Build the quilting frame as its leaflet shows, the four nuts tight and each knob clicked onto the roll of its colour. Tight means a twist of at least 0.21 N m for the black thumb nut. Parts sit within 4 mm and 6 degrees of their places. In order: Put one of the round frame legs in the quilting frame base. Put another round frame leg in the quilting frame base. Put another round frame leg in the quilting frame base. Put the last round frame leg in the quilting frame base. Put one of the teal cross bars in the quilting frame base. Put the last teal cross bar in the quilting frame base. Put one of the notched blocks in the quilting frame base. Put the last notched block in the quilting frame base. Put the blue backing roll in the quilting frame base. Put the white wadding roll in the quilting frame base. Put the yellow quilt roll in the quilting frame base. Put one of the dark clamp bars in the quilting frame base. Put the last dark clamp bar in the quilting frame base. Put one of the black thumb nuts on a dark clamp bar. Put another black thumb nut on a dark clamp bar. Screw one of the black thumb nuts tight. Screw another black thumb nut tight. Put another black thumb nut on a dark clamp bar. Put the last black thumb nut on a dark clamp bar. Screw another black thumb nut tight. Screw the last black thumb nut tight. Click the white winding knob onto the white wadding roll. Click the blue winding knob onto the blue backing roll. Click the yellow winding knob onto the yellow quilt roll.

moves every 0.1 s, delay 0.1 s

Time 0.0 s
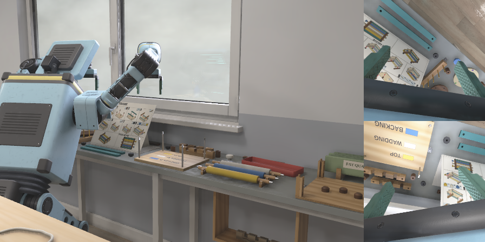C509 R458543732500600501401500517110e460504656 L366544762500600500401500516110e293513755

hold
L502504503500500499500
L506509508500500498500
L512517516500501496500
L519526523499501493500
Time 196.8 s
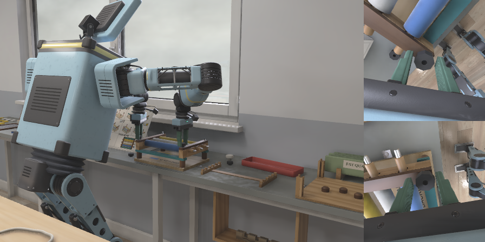C509 R502599675500600501461501408039e528514608 L445600715497600501503501400039e383533756

R500500500500448500500 L500500500501448500500
R500500500500448500500e500496502 L500500500502449500500e499503500
R500500500500449500500 L500500500502449500500
R500499500500449500500e500505498 L500500500502449499500
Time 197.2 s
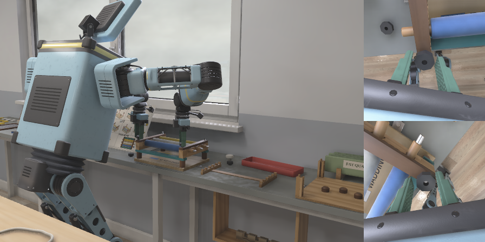C509 R502599674500600501538501408039e528514608 L445600715497600501573503431039e383535756

R500500500500448500500 L500500500501448499500
R501500500500448500500 L500500500501448500500
R500500500500449500500 L500501500501449500500
R500500500500454500500 L501500500501454500500
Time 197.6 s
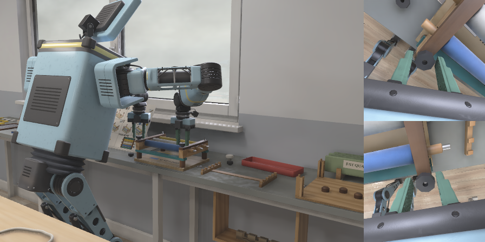C509 R503599674500600500592500462039e528515608 L445600715497600500600503503039e382539755

R500500500500472500500e500497501 L500500500501472500500
hold
hold
R500500500500500500461 L500499500500500500461
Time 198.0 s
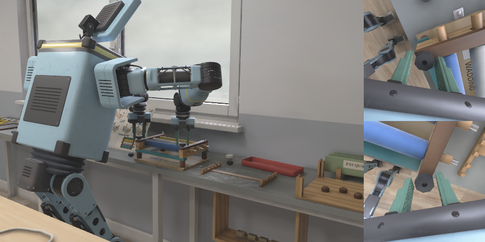C509 R502599675500600500600500495039e528515608 L445600715497600501593502537039e382540755

hold
hold
hold
R500500500500506500500 L500500500500506500500
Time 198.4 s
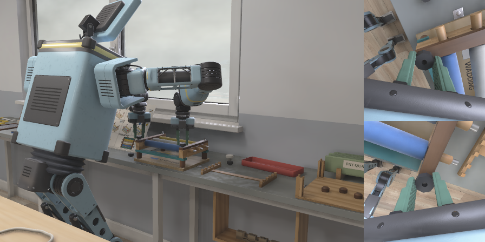C509 R502599675500600500600500495029e528515608 L445599715497600501593502537029e382540755

R500500500500525500500 L500500500499524500500e501493501
R500500500500542500500 L500501500499543501500
R500500500500550500500 L500501500498551501500
R499500500500552500500e500501500 L500501500498552501500
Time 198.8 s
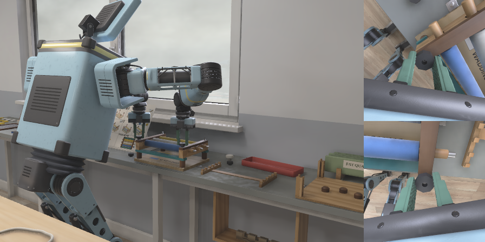C509 R503599674500600500588500453029e528516607 L445599715498600501600502493029e382537756

R499500500500551500500 L500501500498551501500
R498500501500551500500 L500501500498551501500
R498500501500552500500e500501501 L500501500498552502500
R498501501500551500500 L500501500498552502500
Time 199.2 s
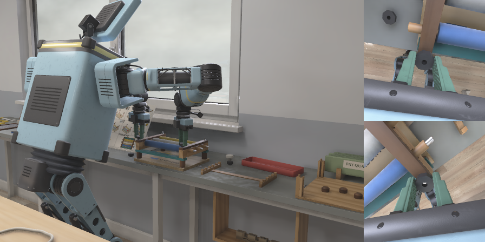C509 R503599674500600500528500404029e528517607 L445600715498600501566502424029e382534756

R498501502500551500500 L500501500498552501500
R498501502500551500500e500502503 L500501500498552501500
R498501503500551500500 L500501500498552501500
R498501503500552500500 L500501500498551501500
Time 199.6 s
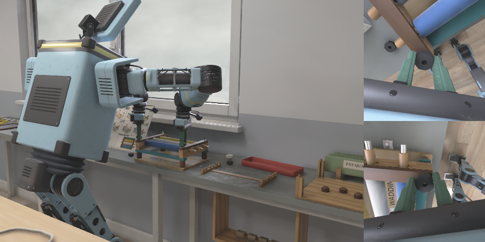C509 R503599673500600500453500412029e528517606 L445600715498600501492501400029e383532756

R498501504500552500500e500501503 L500501500498551501500e502493500
R498501504500551500500e500500504 L500501500497552501500
R499501505500551500500e500502504 L500501500497552502500
R499501505500551500500e500503504 L500501500497552502500
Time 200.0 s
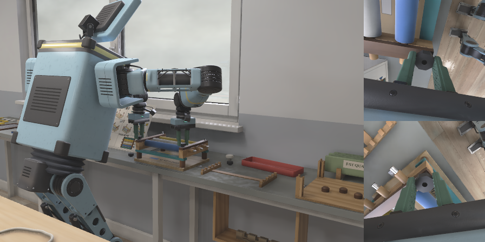C509 R503599673500600500404500472029e528518606 L445600715498600502424500435029e384529756

R500501505501552500500e500502502 L499501500497552502500
R500501505501552500500e500502502 L499501500497552502500
R501501505501551499500e500502502 L499501500498551502500
R501501505501551499500e500503502 L499501500498551503500
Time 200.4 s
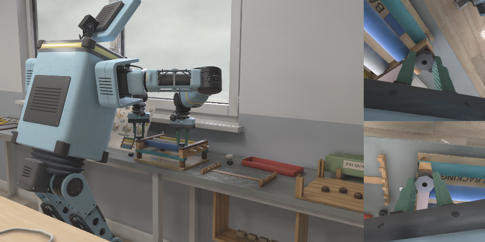C509 R502599673499600500412499548029e529519606 L445600715499600502400499508029e384527756

R502501505501552499500e500503502 L499501500498552503500
R502501505501552499500e500502502 L499501500498552503500
R502501504500551499500 L499501500499552503500
R503501504500551499500 L499501500499552502500
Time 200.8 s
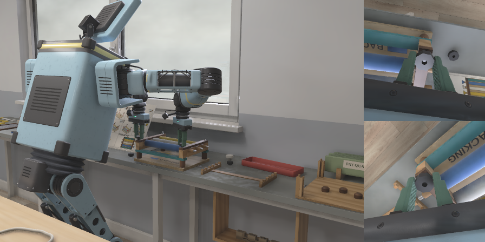C509 R502599674499600500463499593029e529520605 L445600715499600501428499570029e384526756

R503501503500552499500 L499501500499551502500
R503501503500552499500e500500502 L499501500499551502500
R503501502499551499500 L499501500499552503500
R502501502499546499500 L499501500499547502500
